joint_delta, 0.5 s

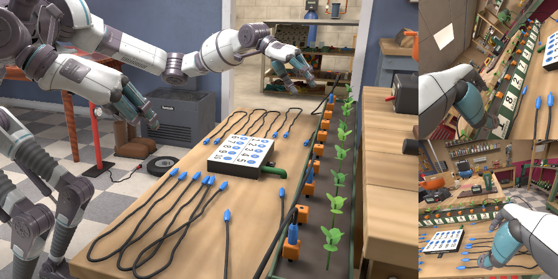R joints 91 81 -49 124 72 -47 75, 704 -294 194, 17 62 -77, 97 -25 1, 50, tips 22 10 154, 21 106 154, 9 55 93. L joints 83 46 -31 94 61 -47 -22, 938 287 147, 57 -4 -82, -61 65 -45, 51, tips 22 -10 153, 21 -107 155, 9 -55 92. Torso joints 283. Base. Camera 1084 -857 409, -35 86 -37, 93 37 0

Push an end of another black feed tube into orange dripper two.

R500500500500499500500501t500500500m500500500 L476474537544398412771501t500500500i500500500m500500500 B500500500
